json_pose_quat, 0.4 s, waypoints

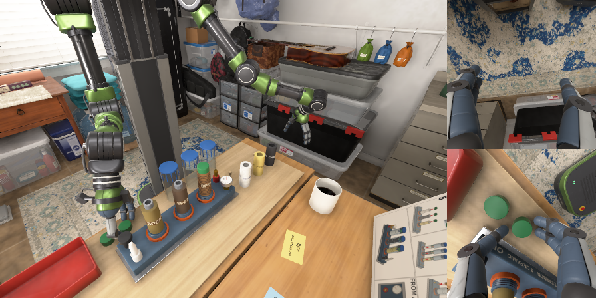R 572 -298 871, 0 0 -100, -88 47 0, 42, tips 0 -30 145, 12 29 147, -12 30 147. L 442 593 790, 0 0 -100, -100 0 0, 126, tips 0 75 145, 12 -74 147, -12 -74 147. Base. Camera 1014 -248 1383, -68 44 -59, 55 84 -1
{"right": {"position": [0.572, -0.298, 0.871], "rotation": [0.002, 0.513, -0.858, -0.001], "gripper": 0.042, "thumb": [0.000, -0.030, 0.145], "index": [0.012, 0.029, 0.147], "middle": [-0.012, 0.030, 0.147]}, "left": {"position": [0.442, 0.593, 0.790], "rotation": [0.001, 0.707, -0.707, 0.000], "gripper": 0.126, "thumb": [0.000, 0.075, 0.145], "index": [0.012, -0.074, 0.147], "middle": [-0.012, -0.074, 0.147]}, "base": [0.000, 0.000, 0.000]}

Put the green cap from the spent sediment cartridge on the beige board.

{"right": {"position": [0.572, -0.298, 0.896], "rotation": [0.000, 0.520, -0.854, 0.001], "gripper": 0.044, "thumb": [0.000, -0.031, 0.145], "index": [0.012, 0.030, 0.147], "middle": [-0.012, 0.031, 0.147]}, "left": {"position": [0.441, 0.593, 0.790]}}
